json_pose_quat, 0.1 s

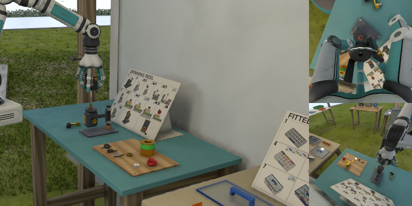R 495 -146 231, 0 0 -100, 88 -48 0, 52, tips 0 -33 146, 89 -29 145, 20 28 146, -20 28 147, -89 -29 145. Camera -685 -1595 655, 72 64 -26, 67 -74 4
{"arm": {"position": [0.495, -0.146, 0.231], "rotation": [0.001, -0.860, -0.510, -0.001], "gripper": 0.052, "thumb": [0.000, -0.033, 0.146], "index": [0.089, -0.029, 0.145], "middle": [0.020, 0.028, 0.146], "ring": [-0.020, 0.028, 0.147], "little": [-0.089, -0.029, 0.145]}}

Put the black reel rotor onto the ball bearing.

{"arm": {"position": [0.496, -0.147, 0.228], "gripper": 0.037, "thumb": [0.000, -0.025, 0.143], "middle": [0.016, 0.022, 0.144], "ring": [-0.016, 0.022, 0.144], "little": [-0.090, -0.029, 0.145]}}
